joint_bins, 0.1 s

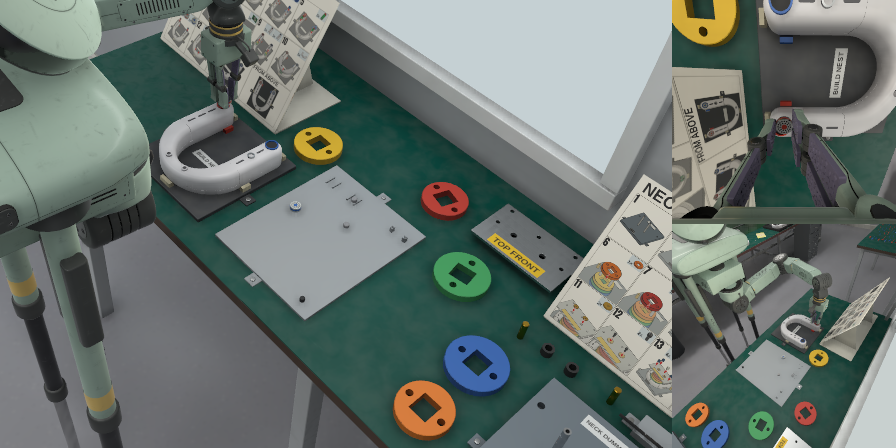R joints -89 101 77 109 75 98 64, 607 245 93, 0 -1 -100, -100 -6 0, 20. Torso joints 588. Base. Camera -116 -821 1093, 49 48 -73, 77 -63 10

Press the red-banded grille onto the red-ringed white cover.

128 128 129 127 129 128 129 24 128 128 128 128
